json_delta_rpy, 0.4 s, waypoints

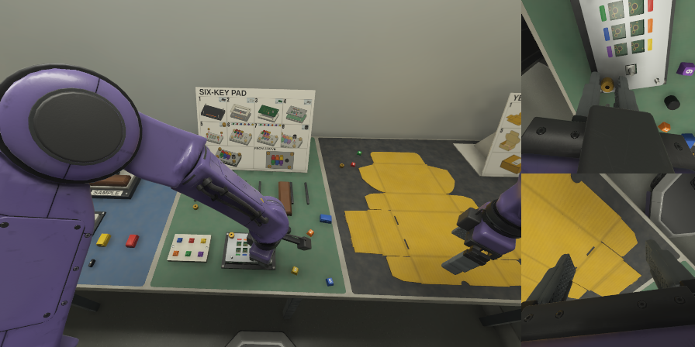R 336 -440 153, 0 0 -100, -77 64 0, 94. L 352 -7 37, 0 0 -100, 93 -37 0, 23. Base. Camera 129 2 637, 66 1 -75, 2 -100 0

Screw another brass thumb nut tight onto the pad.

{"right": {"position": {"x": -0.1, "y": -0.1, "z": 0.1}}, "left": {"position": {"x": 0.3, "y": -0.1, "z": 0.2}, "rotation": {"roll": 0.0, "pitch": 0.2, "yaw": -17.8}, "grip": 0.10}}
